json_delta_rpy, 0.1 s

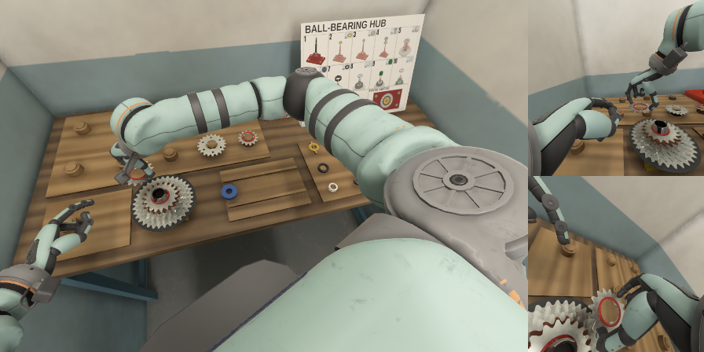R 495 9 115, -3 1 -100, 89 45 -2, 37, tips 12 6 99, 12 73 99, 5 37 53. L 388 110 137, 17 -68 -71, -98 -5 -19, 0, tips 28 -65 80, 24 -92 101, 4 -34 54. Base. Camera 95 -43 577, 41 -34 -84, -58 -81 5

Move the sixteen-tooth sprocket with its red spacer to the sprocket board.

{"right": {"position": {"x": 19.4, "y": 5.6, "z": -8.0}, "rotation": {"roll": 0.0, "pitch": -0.2, "yaw": 0.3}, "grip": 0.27}}
